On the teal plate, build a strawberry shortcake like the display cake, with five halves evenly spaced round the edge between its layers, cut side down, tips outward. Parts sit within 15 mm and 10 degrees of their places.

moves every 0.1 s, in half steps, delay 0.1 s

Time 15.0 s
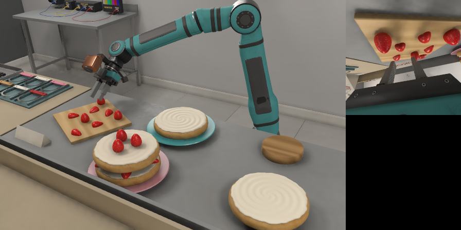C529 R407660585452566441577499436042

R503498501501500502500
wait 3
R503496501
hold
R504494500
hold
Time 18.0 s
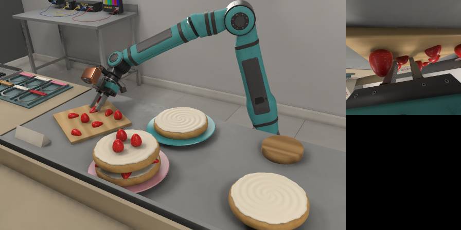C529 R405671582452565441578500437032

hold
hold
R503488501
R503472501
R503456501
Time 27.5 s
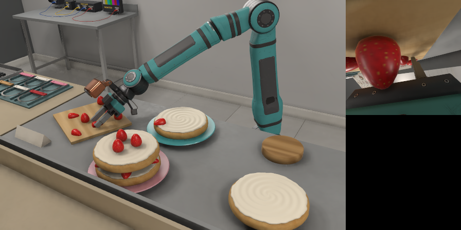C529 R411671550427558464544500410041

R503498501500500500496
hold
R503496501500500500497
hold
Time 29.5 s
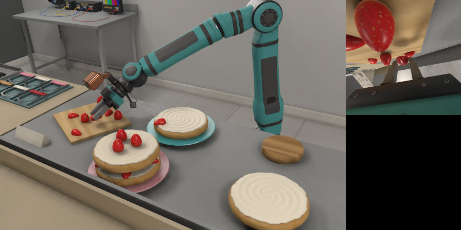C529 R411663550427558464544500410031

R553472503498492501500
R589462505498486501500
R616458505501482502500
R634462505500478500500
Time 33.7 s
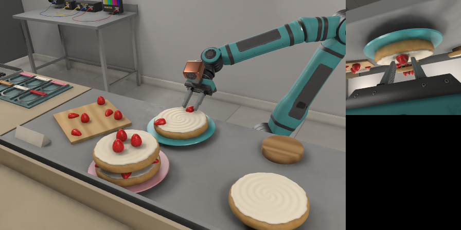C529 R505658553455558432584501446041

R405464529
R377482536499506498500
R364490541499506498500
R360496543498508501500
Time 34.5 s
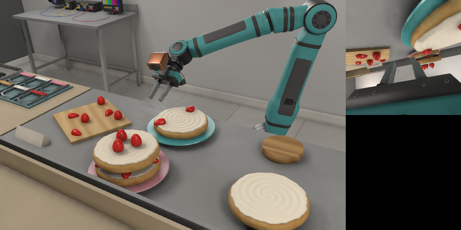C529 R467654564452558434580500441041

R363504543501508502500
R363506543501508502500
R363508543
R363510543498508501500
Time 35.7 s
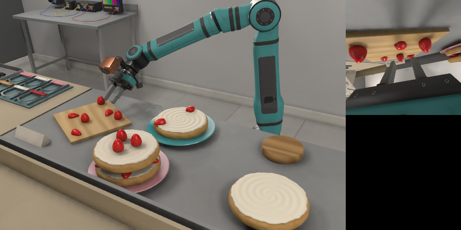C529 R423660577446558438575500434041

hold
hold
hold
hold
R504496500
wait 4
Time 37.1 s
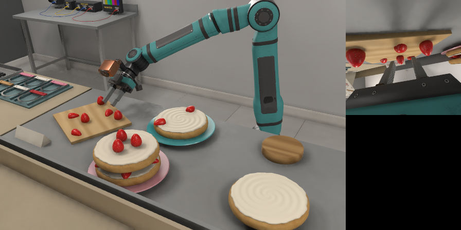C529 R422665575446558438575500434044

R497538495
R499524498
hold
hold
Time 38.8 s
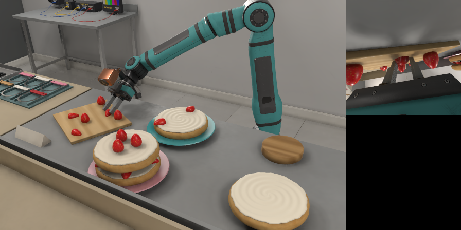C529 R421671574447558439575500434033

R503464501
R503452501
R503450501
R501462502
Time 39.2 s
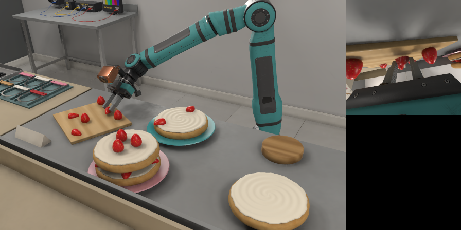C529 R421666574447558439575500434032

hold
hold
hold
hold
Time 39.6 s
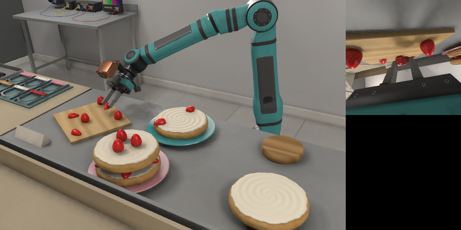C529 R421663574447558439575500434032

R522480487498498501500
R544464472498496501500
R572448451500494500500
R593442436500492500500
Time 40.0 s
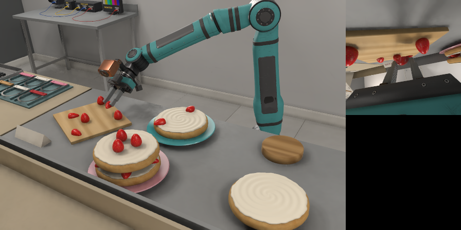C529 R425659571448558438576500436032

R608444426500490500500
R615446421500490500500
R620454418500488500500
R621460415500488500500
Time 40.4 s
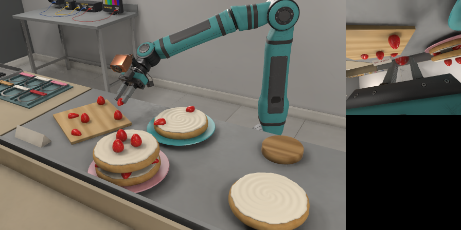C529 R442651558451558435580500440032

R623468414500488500500
R623474414500488500500
R625484414500488500500
R625490414499488498500
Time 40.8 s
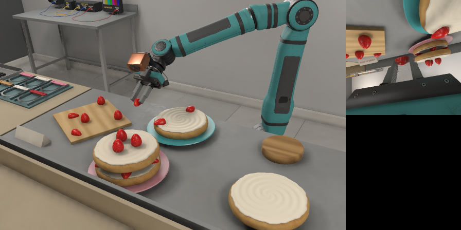C529 R461647544455558433583501444032

R626498413497488499500
R625506415498488501500
R625514415498488501500
R624522416500488500500
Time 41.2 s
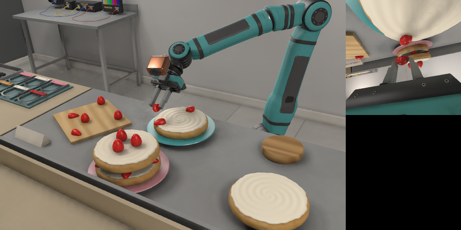C529 R480648531459558430586500449032

R615536421499490498500
R599550431499490498500
R571560454
R541560475
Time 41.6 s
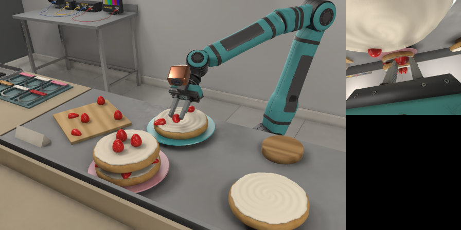C529 R496655519462558428589500454032

R518542491500498500500
hold
hold
hold
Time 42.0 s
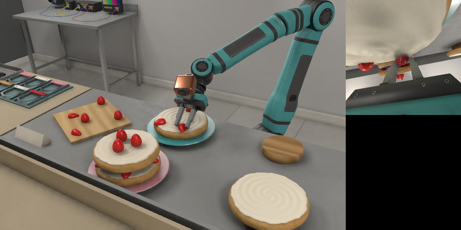C529 R498660518463558428589500455032

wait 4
R499498503
hold
hold
hold
R501498502500500500511
hold
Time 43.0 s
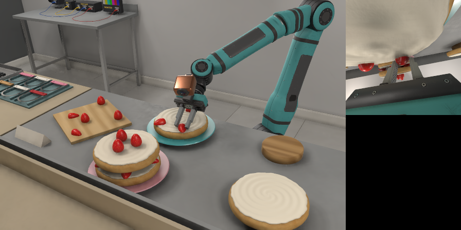C529 R498660518463558428589500455033

hold
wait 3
R488472504500504500500
R471446505500510500500
R435434512500522500500
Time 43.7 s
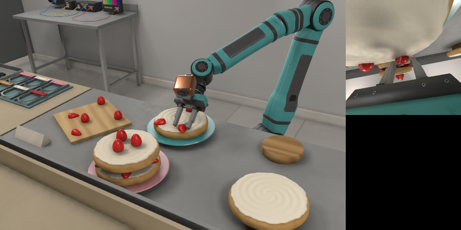C529 R497659518462558428589500454043

R397440518498536501500
R368452523498546501500
R356462525498550501500
R352468526500552500500
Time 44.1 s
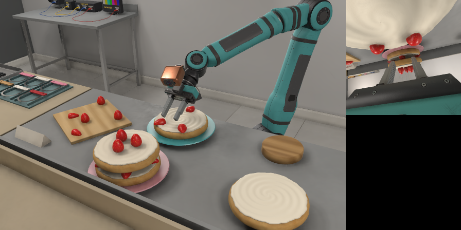C529 R482650520450558436579500438043

R353474528501554502500
R353480528501554502500
R353486528499554503500
R357494526499552503500
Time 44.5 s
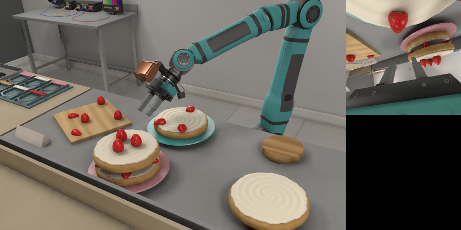C529 R459647525435559453558500419043

R361500526499550503500
R366506526499548503500
R368510527501548502500
R368518527501550502500
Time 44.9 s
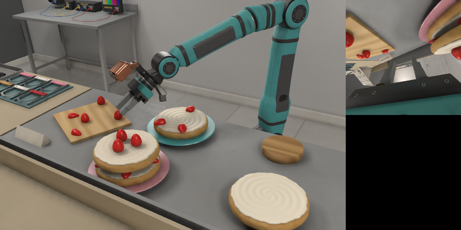C529 R437647529424559471535499406043

R365524529502552504500
R361530531502554504500
R359536532502554504500
R371544528501548502500
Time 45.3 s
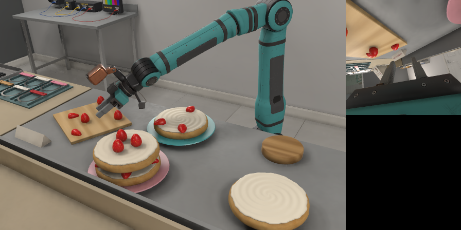C529 R416651533420559493509500400043

R391550523501540502500
R424544518501526502500
R458528510501516502500
R483512506
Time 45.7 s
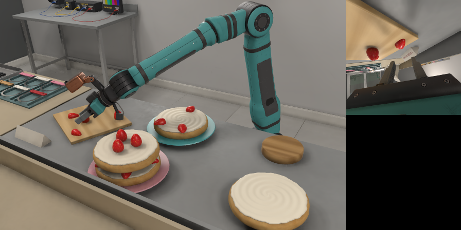C529 R400659537420559509488500401043

hold
hold
hold
hold
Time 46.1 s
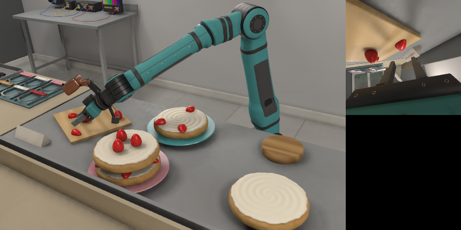C529 R398660537420558511486500401043

hold
hold
R503496501
R504496500
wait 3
R501498502
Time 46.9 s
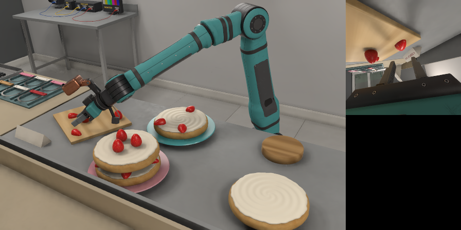C529 R398660537420558511486500401043

R495512503499498503500
R488528504
R484542504498496501500
R483548502
R487544502
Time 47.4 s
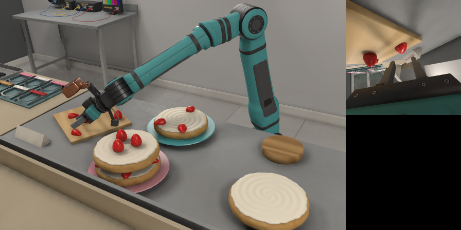C529 R396665537419558510488500401043

R492538502500498500500
R497524504
hold
hold
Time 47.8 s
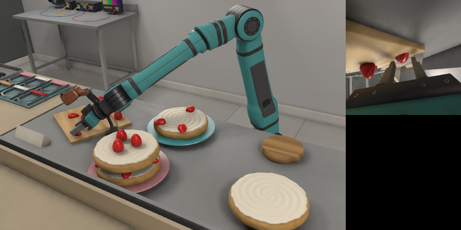C529 R395671537419558509488500401043

R503498501
hold
hold
R503496501500500500497
R503496501500500500496
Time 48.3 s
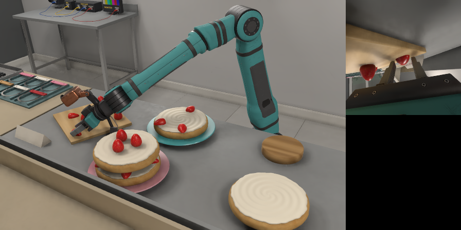C529 R395671537419558509489500401040

R503496501500500500497
hold
R503496501501500502497
hold
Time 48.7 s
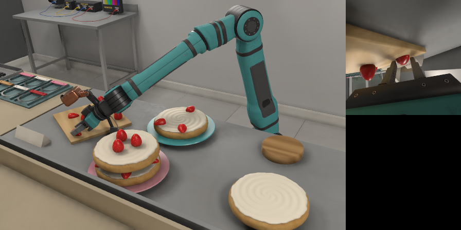C529 R395671537419558509489500401034

R503498501500500500497
hold
hold
hold
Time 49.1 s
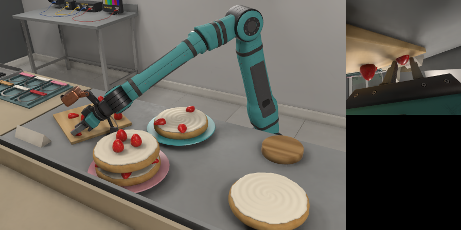C529 R395671537419558509489500401032

R501488502
R501472502
R501456502
R503448501
R503456501
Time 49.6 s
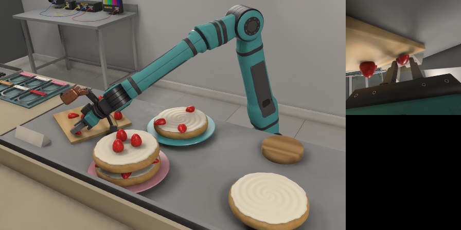C529 R395667537419558509489500401032

R503472501
hold
hold
R503494501499500503500
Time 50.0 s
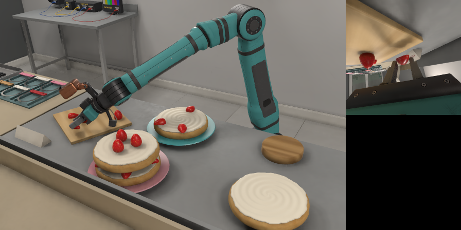C529 R395663537419558509489500401032

hold
hold
R501496502500500500500
hold
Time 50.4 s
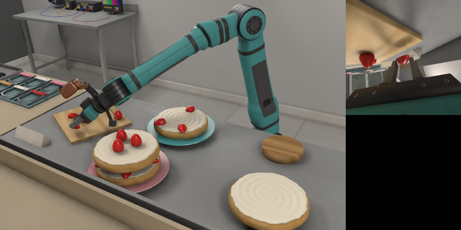C529 R395663537419558509489500401032

hold
R503496501
R516488501
R538474501500496500500
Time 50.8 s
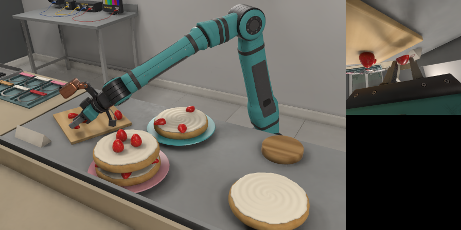C529 R395663537419558509489500401032

R572460500500494500500
R603452500500490500500
R626452498500488500500
R639452496500488500500
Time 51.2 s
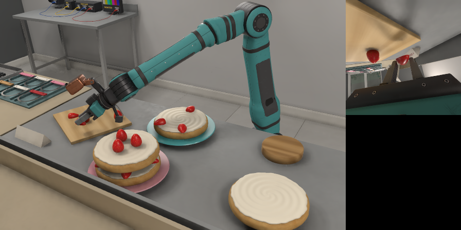C529 R405658537419558507492500400032

R644456498500486500500
R647460499500486500500
R648466498500486500500
R650470497500486500500
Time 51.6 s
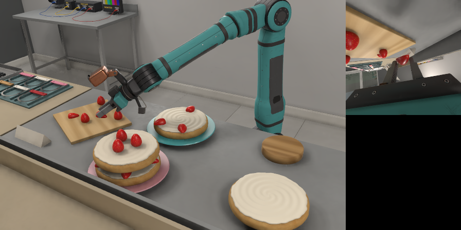C529 R428651536418557501499500400032

R650476497499488498500
R651480499499486498500
R651484499499486498500
R653488498500486500500
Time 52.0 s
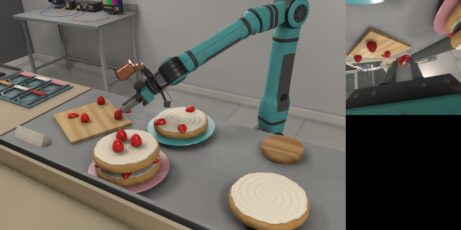C529 R451648535418557495506500400032

R653494498500486500500
R653500498499486498500
R651504499499486498500
R651508499499486498500
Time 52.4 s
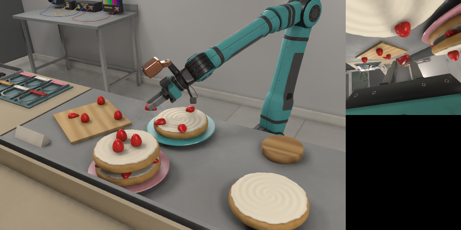C529 R475647535419557489514500401032

R651514499499486498500
R650518497499486498500
R644528498499486498500
R633542499500486500500
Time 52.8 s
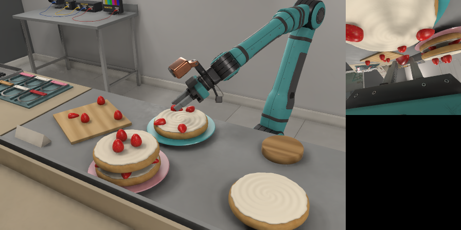C529 R498649534420557483521500402032

R605554499
R567560500
R533552499
R513534498499498498500
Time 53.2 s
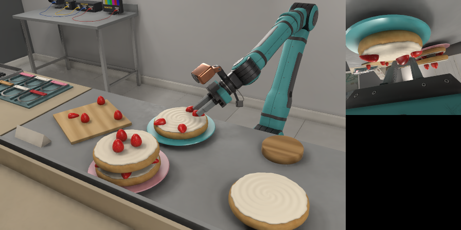C529 R514657534420557479526500403032

hold
hold
R500500500
hold
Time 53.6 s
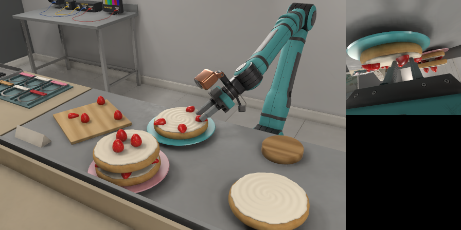C529 R515660534421557478526500404032

hold
hold
hold
R497500499
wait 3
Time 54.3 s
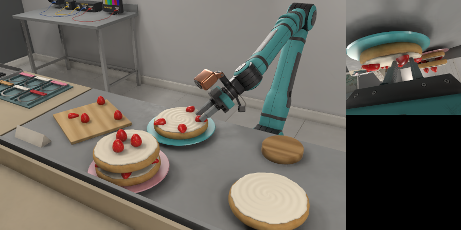C529 R514660534421557478526500404032

hold
R498498501500500500512
hold
hold
hold
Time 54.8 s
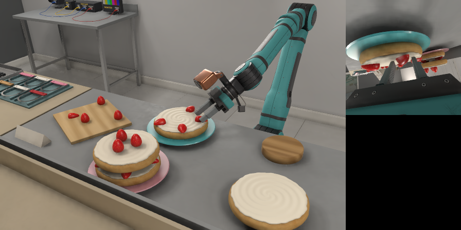C529 R514660534421557478526500404044

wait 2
R492474506500502500500
R478452513502504499500
R447448528501508497500
R417462544501512497500
R391476554501516497500
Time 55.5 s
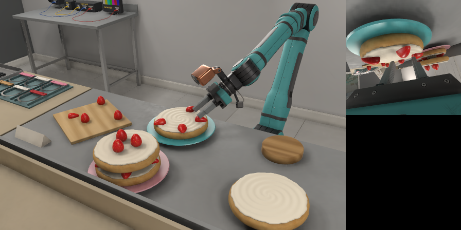C529 R510654536421558480524500403044

R376484561501518497500
R367486564501518497500
R364488563501518497500
R361490562501520497500
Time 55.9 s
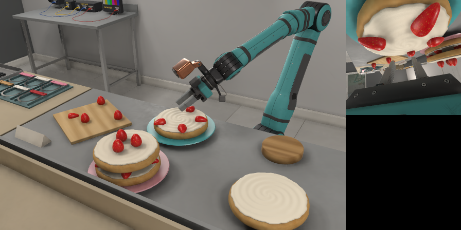C529 R491652545421560487516500401044

R359494559501520497500
R359496557501520497500
R359496552501520497500
R358498551501520497500
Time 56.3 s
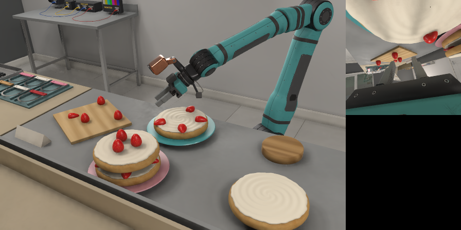C529 R470651554422562495506500400044

R358500546501520497500
R357502544501520497500
R357504540501520497500
R358506537501520497500
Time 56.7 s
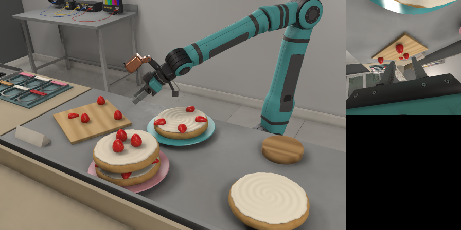C529 R447651561423563504495500400044

R356508534501520497500
R357508531499520498500
R358510528499520498500
R358512524499520498500
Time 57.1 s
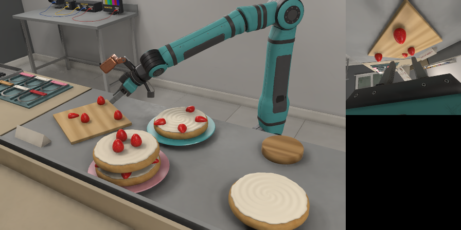C529 R425653566425565512485500401044

R359512521501518497500
R359514517501518497500
R360516514499518498500
R376524510500516500500
